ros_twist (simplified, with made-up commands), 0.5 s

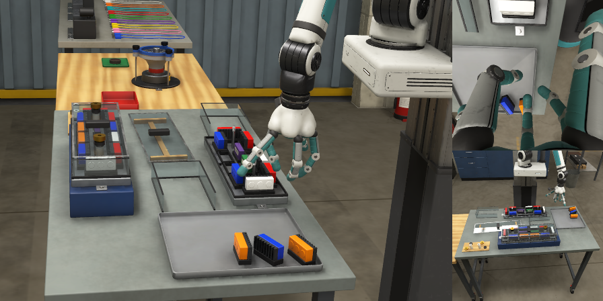R 377 321 982, 2 -4 -100, -68 73 -4, 38, tips 0 -27 147, 111 -36 131, 16 22 147, -16 22 146, -112 -36 129. Base. Camera 696 1819 1583, -11 -93 -35, -99 10 5

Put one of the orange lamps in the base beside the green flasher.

twist: {linear: {x: -0.014, y: 0.204, z: -0.021}, angular: {x: -0.05, y: 0.06, z: 1.46}}
gripper: {position: 0.038}
thumb: {thumb_x: 0.000, thumb_y: 0.000, thumb_z: 0.000}
index: {index_x: 0.000, index_y: 0.000, index_z: 0.000}
middle: {middle_x: 0.000, middle_y: 0.000, middle_z: 0.000}
ring: {ring_x: 0.000, ring_y: 0.000, ring_z: 0.000}
little: {little_x: 0.000, little_y: 0.000, little_z: 0.000}
cmd_vel: {linear: {x: 0.000, y: 0.000}, angular: {z: 0.000}}
